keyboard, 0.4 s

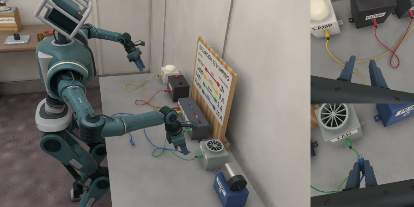R 152 841 898, 40 91 3, 6 1 -100, 11. L -60 805 1606, 51 84 -18, -31 -2 -95, 32. Base. Camera 957, 2 56 83, 100 -3 0

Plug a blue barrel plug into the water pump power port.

R> d22 f8 s18 q7 x11
